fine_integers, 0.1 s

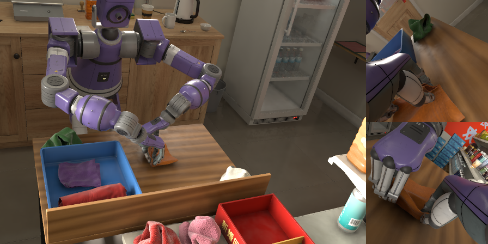R 566 76 31, 0 11 -99, 1 99 11, 0, tips 14 35 125, 19 50 125, 5 49 125, -13 47 121. L 466 88 19, 11 -7 -99, 1 100 -7, 7, tips 15 -34 125, 21 -56 126, 4 -56 126, -12 -59 121. Base. Camera 1634 -404 927, -75 41 -52, 39 91 16
56550,7572,3091,-161,-31351,-1653,0,1384,3485,12466,1902,4982,12535,471,4900,12502,-1254,4704,12132,46648,8796,1879,106,30293,-1090,698,1505,-3422,12461,2119,-5617,12600,407,-5623,12578,-1216,-5946,12126,0,0,0

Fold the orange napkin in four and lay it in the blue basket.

56527,7593,3086,-162,-31350,-1652,0,1654,5446,11794,1987,3787,12087,473,4454,12302,-1254,4698,12133,46330,8480,1879,110,30297,-1090,0,1511,-3868,12444,2119,-4917,12600,407,-5023,12578,-1216,-5546,12126,-3,8,0
